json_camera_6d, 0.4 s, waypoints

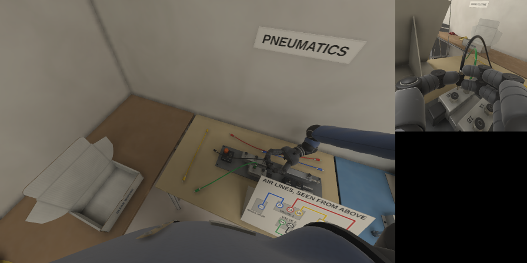R 391 186 849, -93 37 -9, -37 -83 42, 4, tips 0 -15 158, 15 11 159, -15 11 160. Base. Camera 924, -1 -60 -80
{"arm": {"position": [0.391, 0.186, 0.849], "rotation": [-0.081, -0.416, -0.906, -0.371, -0.831, 0.415], "gripper": 0.004, "thumb": [0.000, -0.015, 0.158], "index": [0.015, 0.011, 0.159], "middle": [-0.015, 0.011, 0.160]}, "base": [0.000, 0.000, 0.000]}

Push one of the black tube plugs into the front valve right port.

{"arm": {"position": [0.391, 0.192, 0.856], "rotation": [-0.070, -0.420, -0.905, -0.386, -0.825, 0.413], "gripper": 0.000, "thumb": [0.000, 0.001, 0.148], "index": [0.015, 0.000, 0.152], "middle": [-0.015, -0.003, 0.153]}, "base": [0.000, 0.000, 0.001]}
